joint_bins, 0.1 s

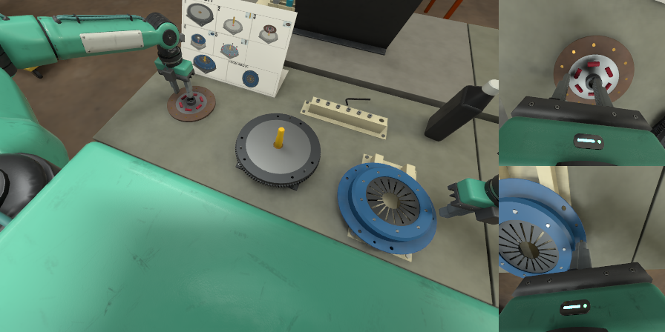R joints 90 76 -102 128 -97 80 -136, 428 -355 903, 0 2 -100, 13 -99 -2, 0. L joints 90 69 -106 94 89 -74 28, 563 482 862, -1 0 -100, 4 -100 0, 46. Torso joints 619. Base. Camera 114 26 1392, 44 19 -88, 40 -92 0

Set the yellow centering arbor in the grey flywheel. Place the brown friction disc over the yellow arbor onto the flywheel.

128 128 128 128 128 128 128 0 128 127 128 132 127 128 133 107 128 128 128 128
